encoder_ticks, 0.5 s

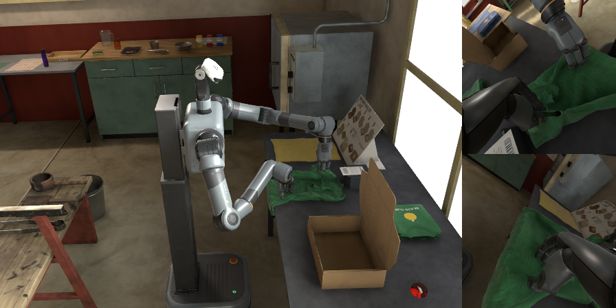R joints 7 35 -37 130 45 -72 -17, 408 -39 20, 1 2 -100, 32 95 2, 42, tips 17 18 124, 26 76 125, 6 76 125, -15 76 121. L joints 61 32 -50 83 79 -87 -43, 599 49 110, 4 31 -95, 11 94 32, 0, tips 16 -38 124, 24 -52 125, 6 -55 123, -13 -48 121. Torso joints 633. Base. Camera 170 -1769 1210, 0 88 -48, 100 -2 -4
2133,2452,1625,3523,2562,1228,1855,42,17,18,124,26,76,125,6,76,125,-15,76,121,2745,2413,1485,2993,2944,1057,1563,0,16,-38,124,24,-52,125,6,-55,123,-13,-48,121,633,0,0,2048

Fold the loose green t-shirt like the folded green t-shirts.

2131,2451,1625,3522,2563,1231,1853,42,17,17,123,26,75,125,6,76,125,-15,76,121,2790,2342,1404,2948,2903,1063,1593,0,22,-72,106,22,-28,115,6,-48,120,-13,-47,121,633,0,0,2048
